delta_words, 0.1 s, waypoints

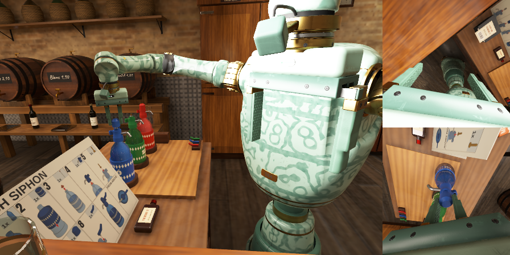R -299 242 806, -4 99 12, -94 0 -33, 28. L 127 123 271, 0 100 0, -56 0 83, 110. Base. Camera 531, -1 33 95, 100 4 0

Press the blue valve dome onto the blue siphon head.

R down 10 tipaway 0 close 27 L right 1 away 1 tipaway 0 B500500500
